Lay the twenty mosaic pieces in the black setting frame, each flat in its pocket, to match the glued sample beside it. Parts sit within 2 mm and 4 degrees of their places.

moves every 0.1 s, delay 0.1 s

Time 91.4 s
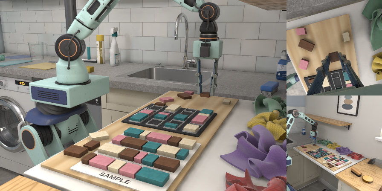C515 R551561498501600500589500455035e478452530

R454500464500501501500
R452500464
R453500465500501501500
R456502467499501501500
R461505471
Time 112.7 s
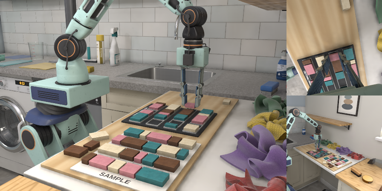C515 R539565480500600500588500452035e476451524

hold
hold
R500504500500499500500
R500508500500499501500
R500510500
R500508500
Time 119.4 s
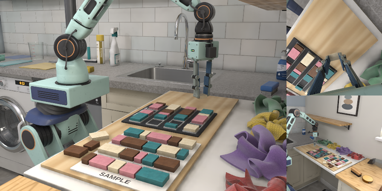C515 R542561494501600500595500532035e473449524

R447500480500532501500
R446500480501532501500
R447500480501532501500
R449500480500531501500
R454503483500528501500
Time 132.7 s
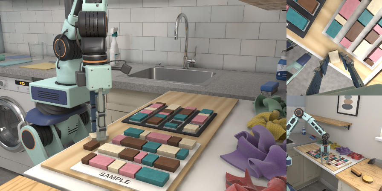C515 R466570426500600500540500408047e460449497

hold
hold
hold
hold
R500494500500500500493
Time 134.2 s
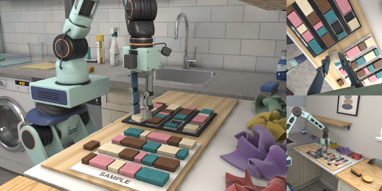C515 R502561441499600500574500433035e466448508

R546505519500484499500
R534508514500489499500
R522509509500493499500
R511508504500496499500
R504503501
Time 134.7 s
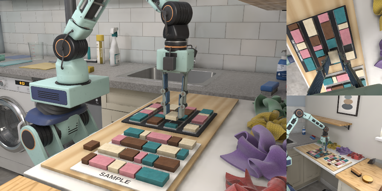C515 R522564449500600500588500452035e473452509

R500500500500500500500
hold
hold
hold
R500505500
R499509500501499501500
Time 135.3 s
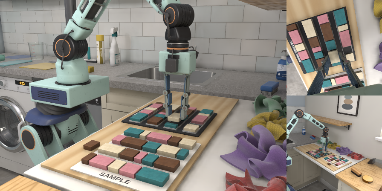C515 R522565449500600500588500452035e474453509

R499510500
R500507499
hold
R500501500
hold
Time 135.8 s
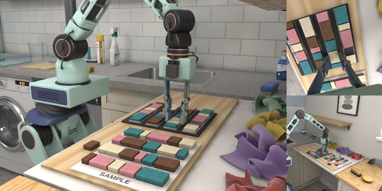C515 R522569449499600501588501453035e475454507

hold
R500500500500500500512
hold
hold
hold
hold
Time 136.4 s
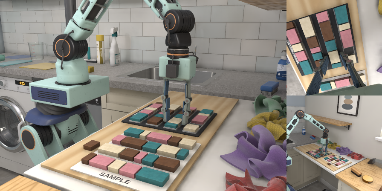C515 R522569449499600501588501453047e475454508

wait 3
R500492500
R498484499500499500500
R490483494500493500500
R480488487500485500500
R469495480500477500500
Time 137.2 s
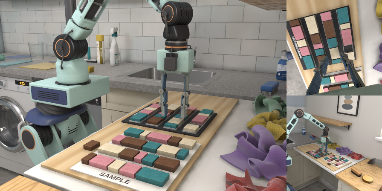C515 R518563446499600501593501463047e471451507

R462498476500471500500
R459500475500469500500
R459500474500469500500
R459500474500470500500
R459500473499469500500
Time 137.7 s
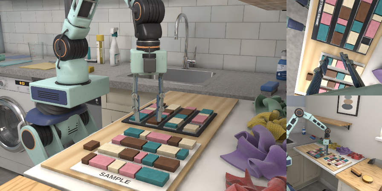C515 R496562432500600500598500519047e459448499

R458500473499469500500
R458500474500469501500
R459500474500469501500
R460501475500469500500
R464504477500472500500
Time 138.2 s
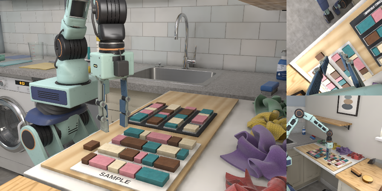C515 R473562418500600500571500570047e449448490

R470507481499477501500
R481508487499485501500
R489508493500491500500
R495506497
hold
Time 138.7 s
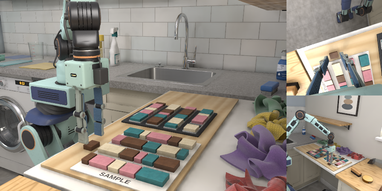C515 R463566411500600501550499586047e445451484

hold
hold
hold
R501505500
R502509500500499500500
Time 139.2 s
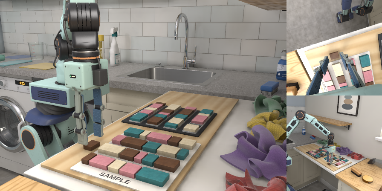C515 R464567411500600500551500586047e445451484

R501510500
R500508500
hold
hold
R500500500
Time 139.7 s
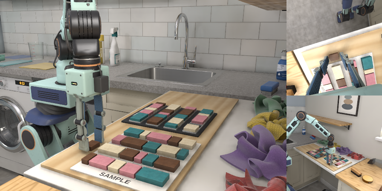C515 R464570411500600500550500587047e446452482

hold
R500500500499500500483
hold
R500500500500500500500
hold
hold
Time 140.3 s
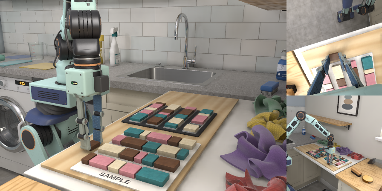C515 R464570411500600500550500587035e446452483

hold
R500499500500500500493
R500489500500500500504
R502479501500501500500
R512478506500507500500
R524483511500515500500
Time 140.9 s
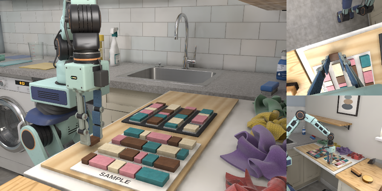C515 R466563412501600500554500584035e445449486

R538491516501523500500e521498514
R548496520501529500500e526501514
R551500522500531500500
R551501523500531500500
R550500522500531499500
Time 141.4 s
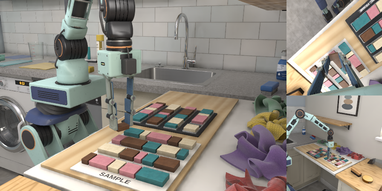C515 R488561422500600500586500551035e458450494

R551500522500531499500
R550500522501531499500
R550500522501531499500
R552500522500532499500
R551501523500531500500
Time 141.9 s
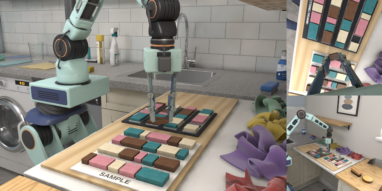C515 R516561434500600500600500494035e472455501

R544504520500527500500
R537506516500523499500
R525508510500516499500
R514509506500509499500
R505506502500504499500
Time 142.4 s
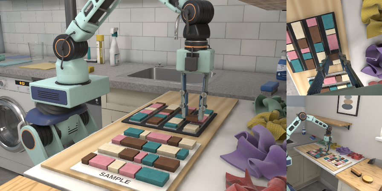C515 R536565443500600500588500453035e482461505

R501502501
R500500500
hold
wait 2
R500504500
R500508499500499501500
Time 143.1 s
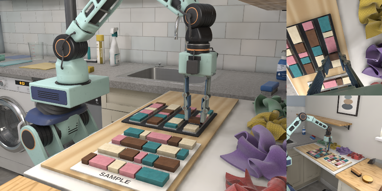C515 R536565443500600500588500453035e482461505

R499509499
R499507500
R500504500
hold
hold
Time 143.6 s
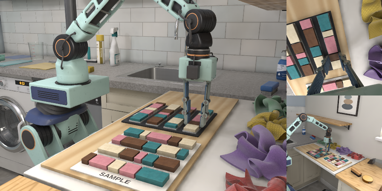C515 R536569443499600500588501453035e484463504

hold
R500501500500500499512
hold
R500501500500500500500
R500500500
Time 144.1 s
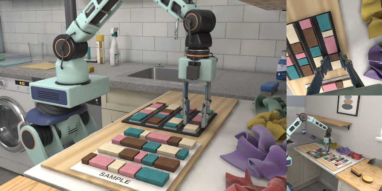C515 R536569443500600500588500453047e483463504

hold
hold
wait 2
R500490500
R499479501
R493466504
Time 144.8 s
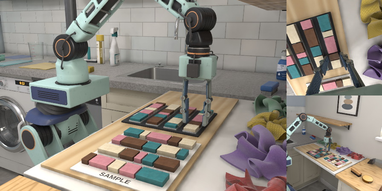C515 R535563444500600500588500453047e482461505

R487459507
R481455510
R478458513
R481470511
R488483507
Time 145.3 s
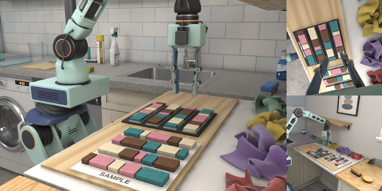C515 R526542449500600499588499453047e470449512

R494494503
hold
hold
hold
hold
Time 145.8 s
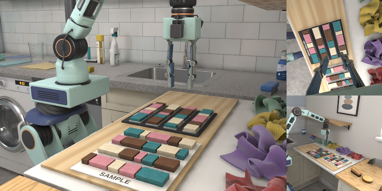C515 R525541449500600500588500453047e468448513

hold
hold
hold
hold
hold
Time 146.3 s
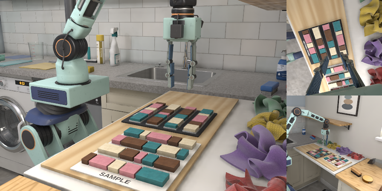C515 R525541449500600500588500453047e468448513

hold
hold
hold
hold
hold
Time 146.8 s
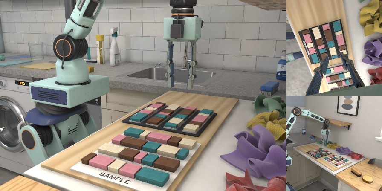C515 R525541449500600500588500453047e469448513

done
